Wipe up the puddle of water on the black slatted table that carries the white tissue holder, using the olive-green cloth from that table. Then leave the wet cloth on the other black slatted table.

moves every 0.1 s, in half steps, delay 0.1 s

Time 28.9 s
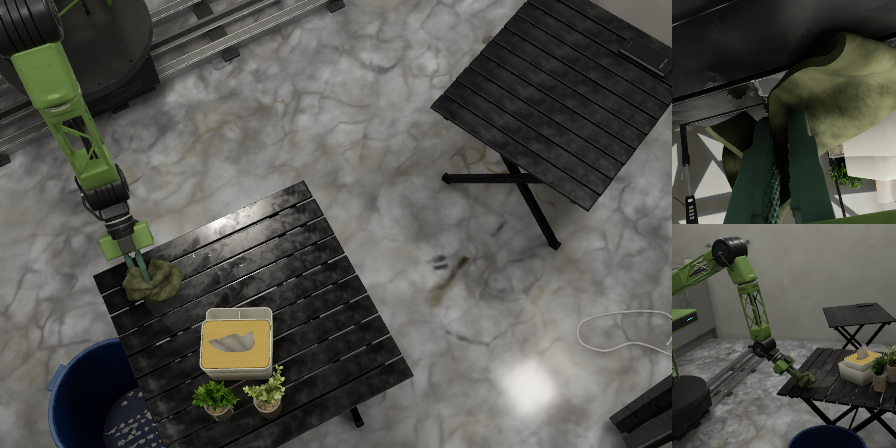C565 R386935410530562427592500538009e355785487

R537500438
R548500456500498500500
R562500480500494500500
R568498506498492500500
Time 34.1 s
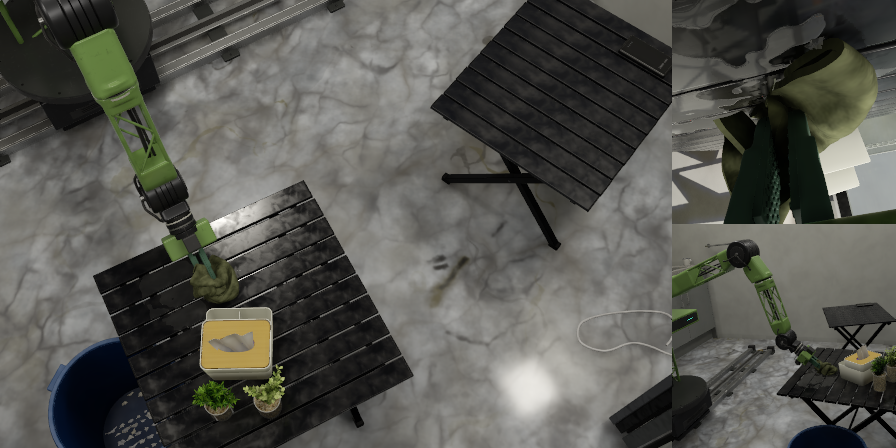C565 R423935420540562432586501551009e377788498

R481500572
R476500570
R469502563
R459502549
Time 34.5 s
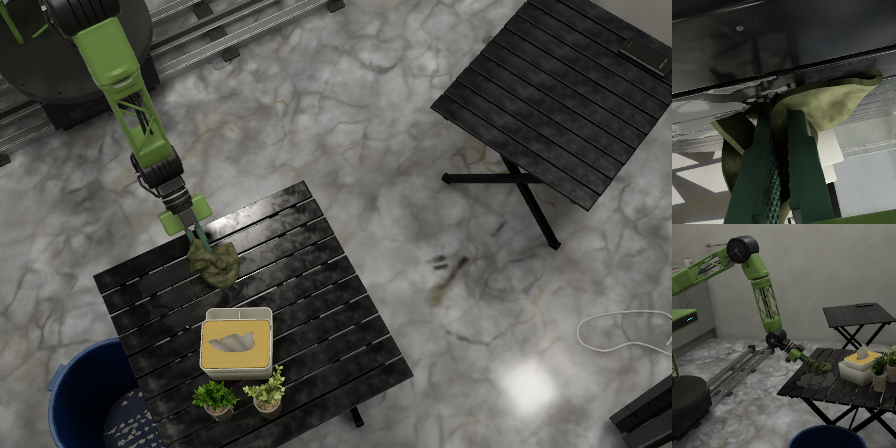C565 R418935435541562432585501552009e378784500

R446500514500504500500
R434498482500508500500
R430500466500508500500
R430500464500508500500
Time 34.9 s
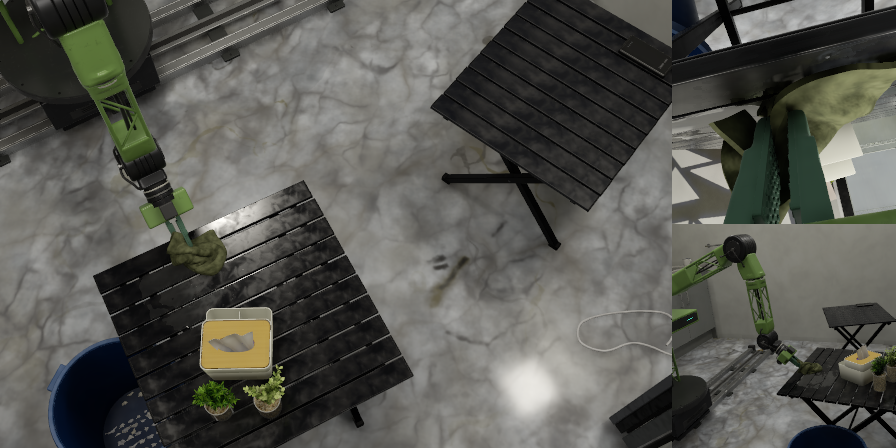C565 R404935434538561431588501548009e370782496

R430500464500510500500
R432498464500510500500
R432500464500510500500
R433500462500512500500
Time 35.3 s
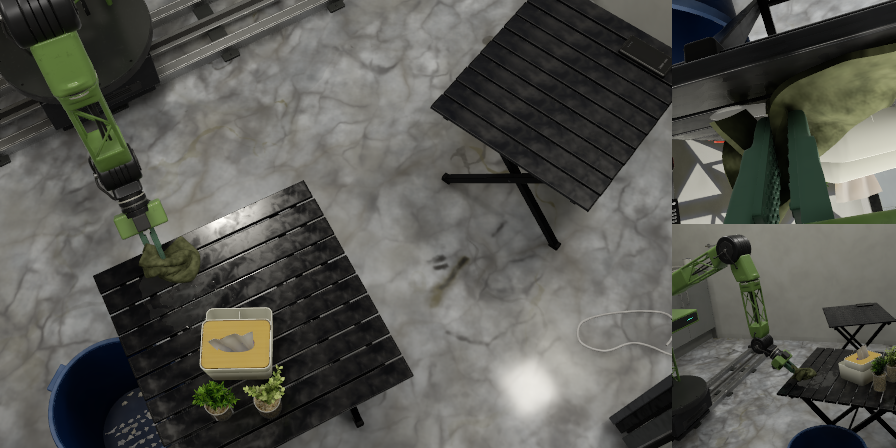C565 R388935426533562428591500542008e359782490

R448500453500510500500
R469500444500508502500
R501500439
R532498447498500500500
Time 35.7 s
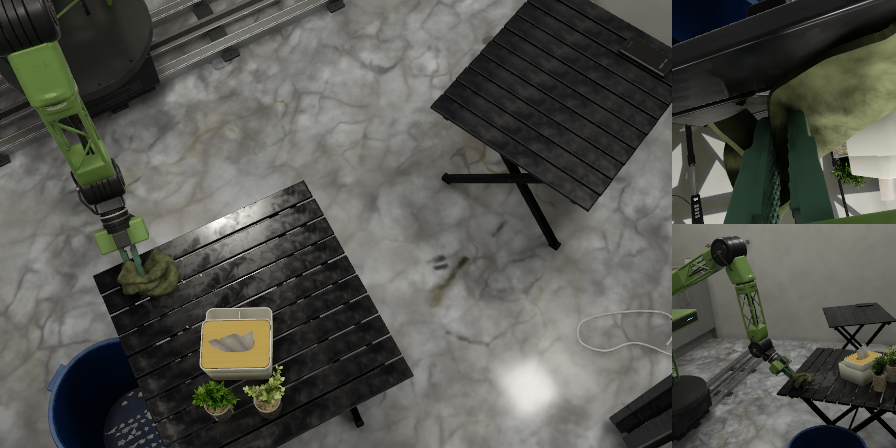C565 R382935414529562427593501537008e353784487

R555500477498496500500
R566500508500494500500
R571500526500492500500
R570502534500490500500
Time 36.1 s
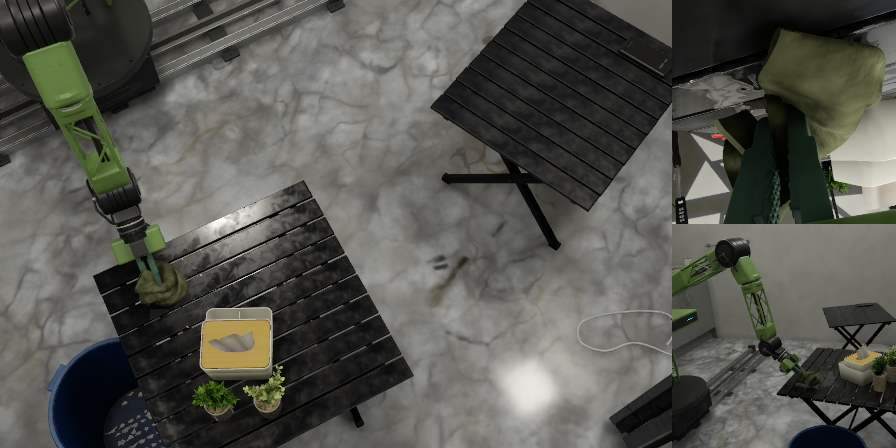C565 R396935413532561428591501541008e361786490

R570502536500490500500
R570500536500490500500
R570500536500490500500
R566500534500490500500
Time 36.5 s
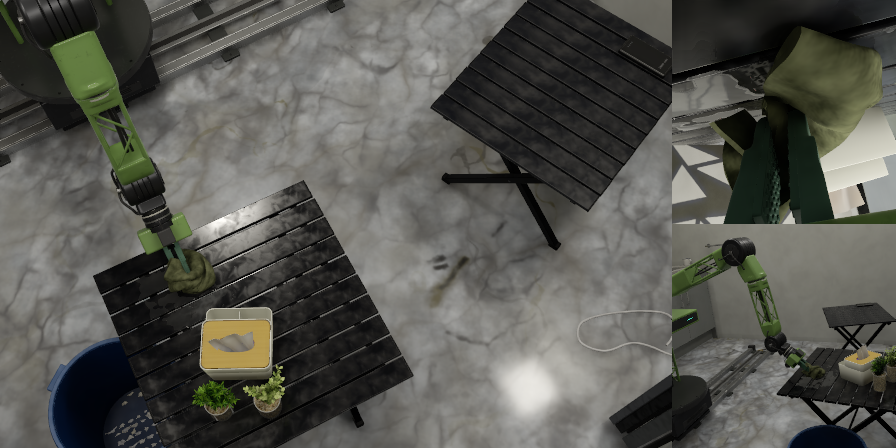C565 R411935421537561430588501548008e372786495

R559502531500492500500
R548502525500494500500
R528500514
hold
